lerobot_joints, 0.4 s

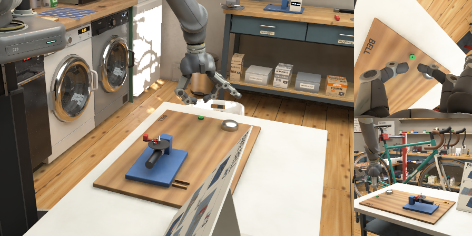R joints -37 48 5 95 -17 33 -12, 529 403 936, 11 9 -99, 62 77 14, 20, tips 0 -22 157, 30 125 157, 0 21 160, -30 125 157. Torso joints 890. Camera 1243 -713 1478, -53 74 -42, 80 60 4
{"j1.pos": -37.0, "j2.pos": 48.4, "j3.pos": 5.1, "j4.pos": 95.5, "j5.pos": -16.6, "j6.pos": 33.0, "j7.pos": -12.2, "grip.pos": 13, "thumb_x.pos": 0.0, "thumb_y.pos": -22.5, "thumb_z.pos": 157.4, "index_x.pos": 30.3, "index_y.pos": 124.6, "index_z.pos": 156.8, "middle_x.pos": 0.0, "middle_y.pos": 20.6, "middle_z.pos": 159.8, "ring_x.pos": -30.3, "ring_y.pos": 124.7, "ring_z.pos": 157.0, "t1.pos": 889.9}

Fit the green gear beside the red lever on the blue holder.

{"j1.pos": -37.3, "j2.pos": 57.2, "j3.pos": 5.3, "j4.pos": 84.0, "j5.pos": -19.0, "j6.pos": 45.5, "j7.pos": -16.9, "grip.pos": 13, "thumb_x.pos": 0.0, "thumb_y.pos": -22.7, "thumb_z.pos": 157.2, "index_x.pos": 30.3, "index_y.pos": 124.4, "index_z.pos": 157.0, "middle_x.pos": 0.0, "middle_y.pos": 20.2, "middle_z.pos": 159.7, "ring_x.pos": -30.3, "ring_y.pos": 124.2, "ring_z.pos": 157.5, "t1.pos": 890.0}
